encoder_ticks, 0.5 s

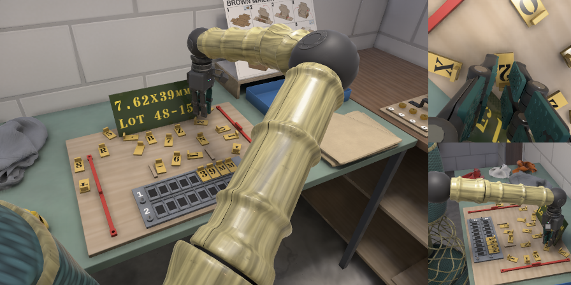R joints 114 21 57 76 -61 -75 -30, 885 -78 66, -1 -1 -100, -96 27 1, 16. Torso joints 498. Base. Camera -9 -295 632, 78 15 -61, 21 -98 2
3349,2286,2692,2913,1355,1198,1708,16,498,0,0,2048

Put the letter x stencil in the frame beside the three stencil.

3339,2266,2690,2870,1358,1196,1736,16,498,0,0,2048
